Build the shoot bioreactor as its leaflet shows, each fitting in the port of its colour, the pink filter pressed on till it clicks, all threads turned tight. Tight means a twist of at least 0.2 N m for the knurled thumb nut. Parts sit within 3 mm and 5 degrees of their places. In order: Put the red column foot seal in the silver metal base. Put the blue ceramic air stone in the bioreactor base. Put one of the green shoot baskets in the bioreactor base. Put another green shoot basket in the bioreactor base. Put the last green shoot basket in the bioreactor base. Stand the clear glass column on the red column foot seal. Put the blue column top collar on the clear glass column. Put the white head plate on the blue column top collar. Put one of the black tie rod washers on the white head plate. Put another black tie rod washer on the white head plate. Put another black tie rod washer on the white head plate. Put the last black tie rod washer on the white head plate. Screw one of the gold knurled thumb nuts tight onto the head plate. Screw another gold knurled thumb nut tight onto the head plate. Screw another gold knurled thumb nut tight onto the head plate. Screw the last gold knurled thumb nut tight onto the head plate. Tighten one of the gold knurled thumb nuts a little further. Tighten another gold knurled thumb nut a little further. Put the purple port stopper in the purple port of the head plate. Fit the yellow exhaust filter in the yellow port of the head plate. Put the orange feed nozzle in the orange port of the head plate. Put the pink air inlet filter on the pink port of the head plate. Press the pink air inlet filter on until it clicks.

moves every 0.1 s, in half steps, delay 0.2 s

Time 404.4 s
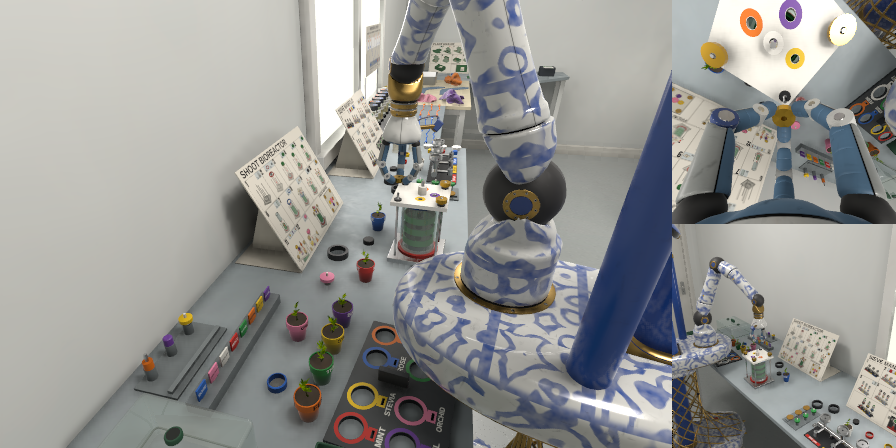C529 R537590472500600500477500403021t500482646i516509646m484509646e543483405

hold
R500512500
R499526498498500501500
R499526498e497506515
R500518500e504502512
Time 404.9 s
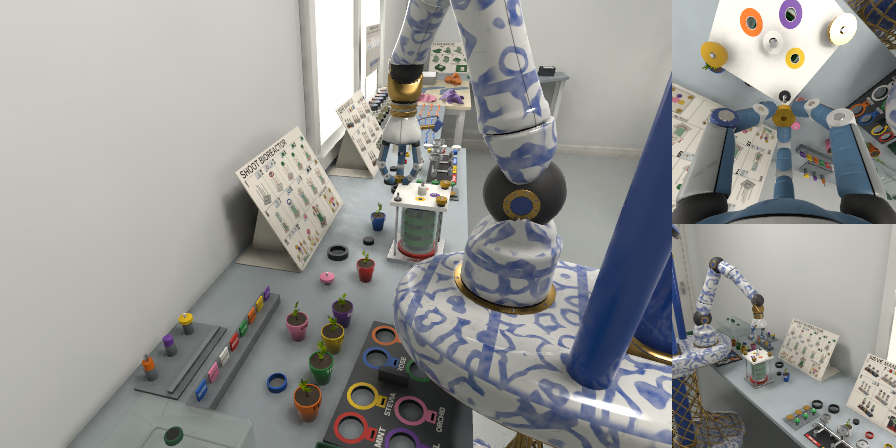C529 R536591472500600500477500403021t500482646i516509646m484509646e542483405

R502510499
R500506500
hold
R500500500
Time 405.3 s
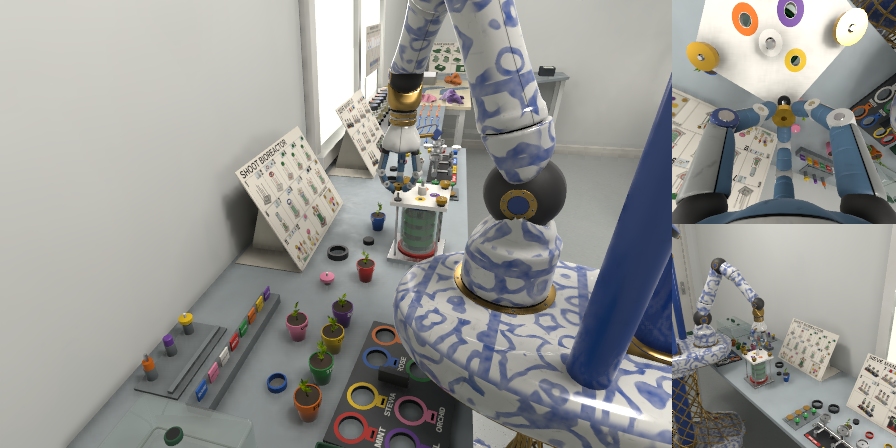C529 R536596472500600500477499403021t500482646i516509646m484509646e542484408

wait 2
R500502500
R502504499502500499500
R502506499
R501504497
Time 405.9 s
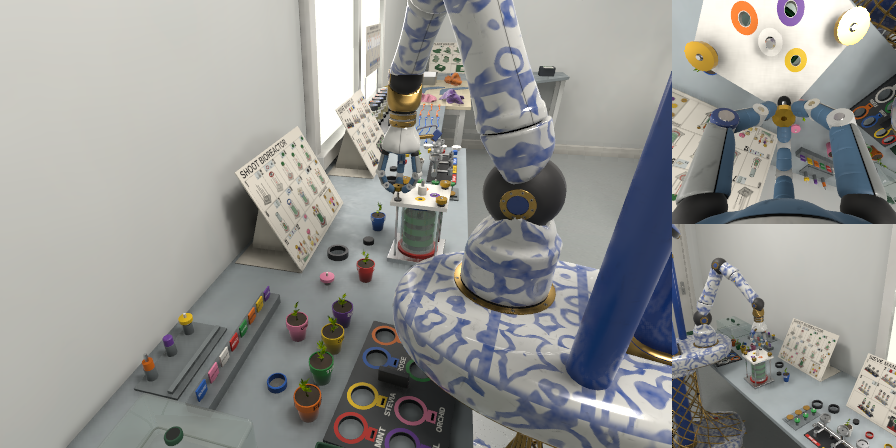C529 R536596472500600500477500403021t500482646i516509646m484509646e541484408

R500506500
R500506500
R500506500e507500505
R500504500e511498508
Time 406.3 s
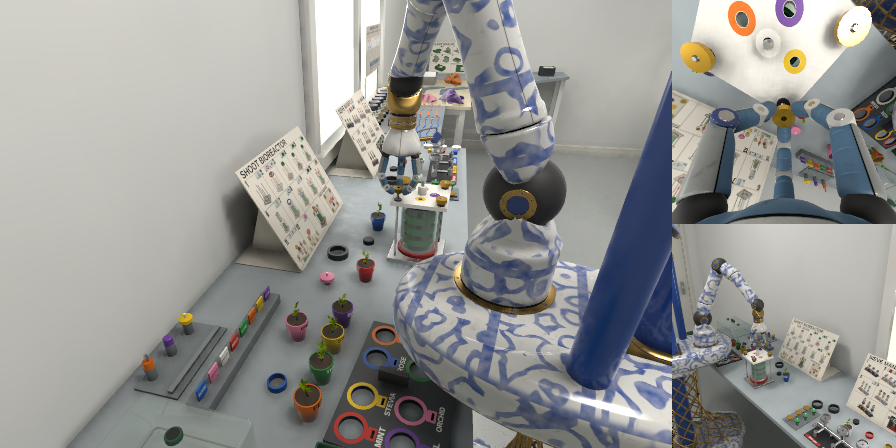C529 R537597472500600500477500403021t500482646i516509646m484509646e541484408

R500504500
R500506500
R500506500
R500506500
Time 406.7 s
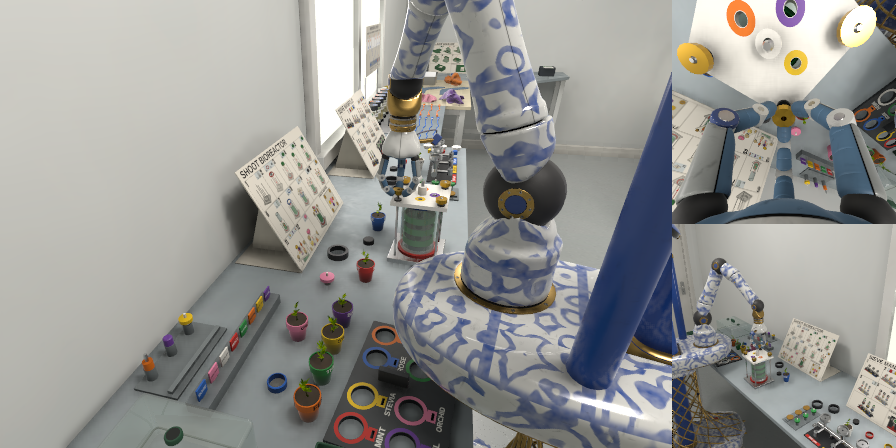C529 R536599472500600500477500403021t500482646i516509646m484509646e542484409

R500506500
R500506500
hold
hold
